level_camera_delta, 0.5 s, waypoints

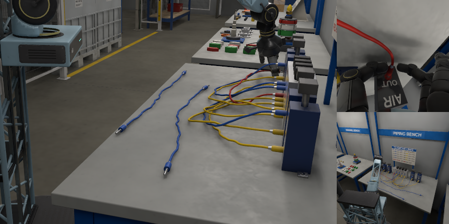R 463 419 1754, 30 92 25, 1 -27 96, 20, tips 0 -24 158, 30 112 167, 0 20 160, -30 113 166. Base. Camera 1293, 1 33 94, 100 -4 0

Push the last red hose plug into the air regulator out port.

R500500499500500500491t500501500i500513490m500493500r500511490 B500500500
